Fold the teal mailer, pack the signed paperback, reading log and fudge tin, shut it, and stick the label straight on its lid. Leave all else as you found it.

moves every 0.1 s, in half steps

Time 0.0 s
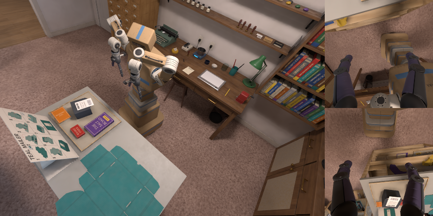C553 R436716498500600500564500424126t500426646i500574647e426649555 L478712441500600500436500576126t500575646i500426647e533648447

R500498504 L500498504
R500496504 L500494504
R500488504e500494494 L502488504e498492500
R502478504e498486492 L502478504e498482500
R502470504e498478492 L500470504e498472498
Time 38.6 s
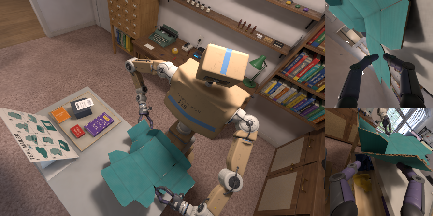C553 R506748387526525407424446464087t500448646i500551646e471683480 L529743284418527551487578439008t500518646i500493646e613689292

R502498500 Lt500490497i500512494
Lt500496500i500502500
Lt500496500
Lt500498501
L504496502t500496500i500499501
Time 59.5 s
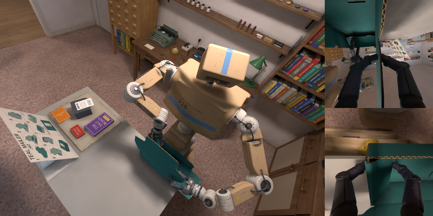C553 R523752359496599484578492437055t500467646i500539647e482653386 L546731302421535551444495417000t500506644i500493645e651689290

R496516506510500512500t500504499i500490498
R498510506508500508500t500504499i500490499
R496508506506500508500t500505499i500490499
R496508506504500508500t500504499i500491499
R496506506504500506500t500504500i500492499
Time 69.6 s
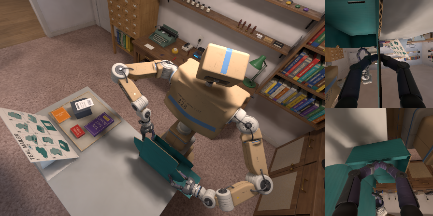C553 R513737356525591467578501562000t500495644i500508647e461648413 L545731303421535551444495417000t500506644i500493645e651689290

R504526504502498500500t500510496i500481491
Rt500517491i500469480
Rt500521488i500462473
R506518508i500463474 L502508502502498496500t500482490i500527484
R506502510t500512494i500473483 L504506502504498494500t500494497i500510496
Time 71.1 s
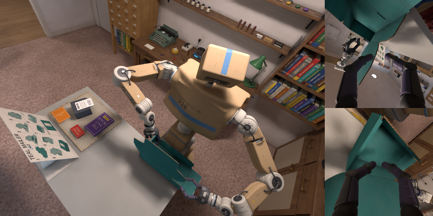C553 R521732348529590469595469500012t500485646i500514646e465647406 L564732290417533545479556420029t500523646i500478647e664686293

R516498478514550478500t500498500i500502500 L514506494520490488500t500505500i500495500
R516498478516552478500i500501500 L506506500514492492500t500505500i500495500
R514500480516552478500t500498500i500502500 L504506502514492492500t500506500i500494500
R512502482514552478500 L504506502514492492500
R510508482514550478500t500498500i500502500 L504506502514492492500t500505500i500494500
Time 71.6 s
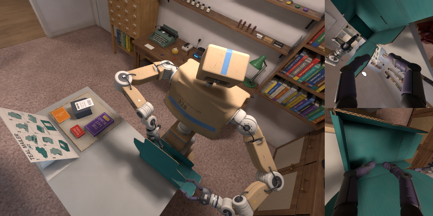C553 R525733342532589468575455451017t500483646i500517646e467651402 L566734289416533543490569428044t500531646i500470647e665687295

R510518482510538484500 L504508502514492492500
R512532484506526490500t500498500i500502500 L502508502514492492500t500505500i500494500
R510546486502514494500e512532484 L502506500514492492500i500496500
R504554492500504498500t500498500i500502500 L502506500514492492500t500505500i500495500
R502558496 L502508500514492492500
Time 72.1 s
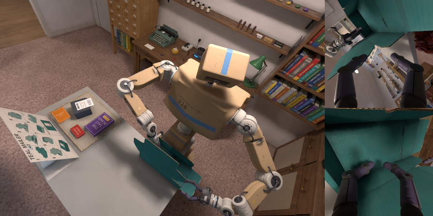C553 R528745337533588467562453437022t500480646i500519646e470660398 L567737288415533542501579438058t500538646i500463647e665688295

R502556498 L502508500514492492500t500505500i500495500
R502546500 L502506500514492492500i500496500
R500540502 L502506498514492490500t500505500i500494500
R500532504 L502508498514492490500
R500524504 L500506498514492492500
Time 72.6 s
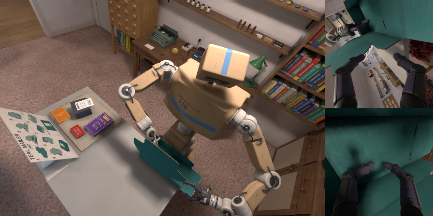C553 R528755337533588467562453438020t500483645i500520646e472669397 L567740287415534540511586450070t500544646i500457647e665689296

R500516504 L500502500
Rt500494502
Rt500490504 L500498502500500500500
Rt500489504 L500498502
R502506502t500487505 L498500506
Rt500486505 L486514522500498500500
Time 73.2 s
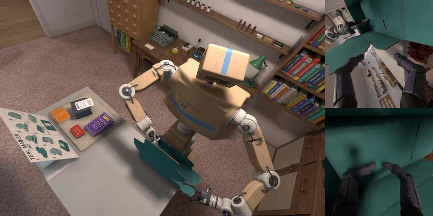C553 R528756337533588467562453437017t500486643i500520646e472670397 L567740287415534540513587453071t500544646i500456647e664690296

Rt500485505 L473526542500494500500
Rt500484506 L479520558498494498500
Rt500483506 L491508568498496494500
Rt500482506 L497502574496496492500
Rt500482505 L495500580496494492500
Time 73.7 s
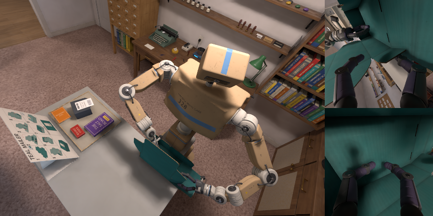C553 R528756337533588467562453438019t500484644i500520646e472669397 L563745302415538536518586452072t500545646i500456647e669695302

Rt500481505 L479496576496494492500
Rt500480505 L459494567496494492500
Rt500479505 L439492551496494490500
L428492533496494490500
Rt500478506 L422496509496496490500t500499501
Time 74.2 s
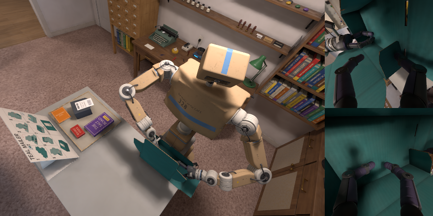C553 R528756336533588466562453438020t500483644i500520646e472669397 L551745317416546529528582450073t500545646i500456647e663702305

Rt500478506 L426500493496496490500
Rt500477505 L454498491498496494500
Lt500499500
Rt500477505 L514496500
L534494496500502504500
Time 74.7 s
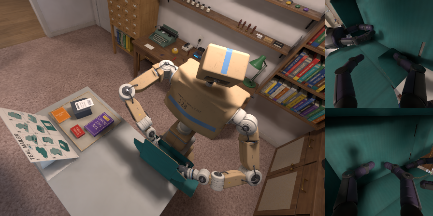C553 R528755336533588466562453438021t500482645i500520646e472669397 L542745315418551527533580450071t500544647i500456647e654705303

L562492493502504508500
L588490491504506510500
L598486485508500508500
Rt500477505 L598480481512494506500t500501500
L598480485516488504500
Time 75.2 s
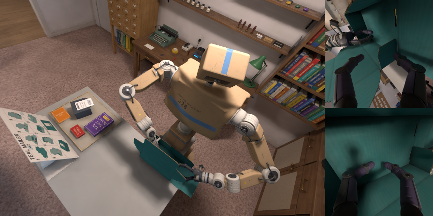C553 R528755336533588466562453438021t500482645i500520646e472669397 L564742311415544529528585455071t500544646i500456647e675693305

L598482495518484504500
L590490523518482504500
L585500549520482502500
L575508567520482502500
Rt500477504 L557514571520482502500
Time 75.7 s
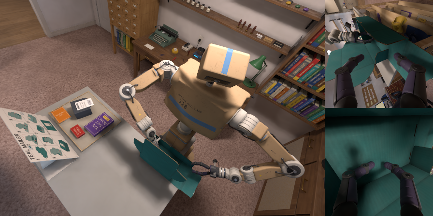C553 R528755336533588466562453438021t500482645i500520646e472669397 L588741319410538522532591475072t500545646i500456647e690672309

Rt500476504 L507512560518484502500
L455506543514488500500
L428500503506504492500
L422496471500518484500
L416496473494526480500
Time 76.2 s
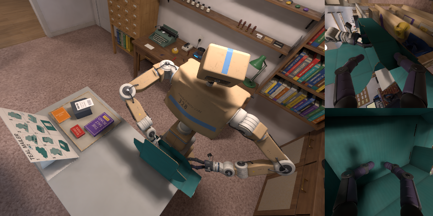C553 R528755336533588466562453438022t500481645i500520646e472669397 L578743324411540524537592484072t500545646i500456647e687684312

Rt500477505 L414496499492528480500
L418496531490530478500t500499499
L431498555490532478500
L457500577488534478500
Rt500478505 L479502584486532480500
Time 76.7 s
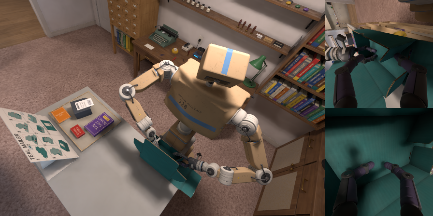C553 R528755336533588466562453438022t500481645i500520646e472669397 L559743334430557542546582466072t500545645i500456647e662701303

L493502556492520488500
L502500518498506496500
L512496480502494504500t500499501
L523492452506484508500
L535490426510476514500
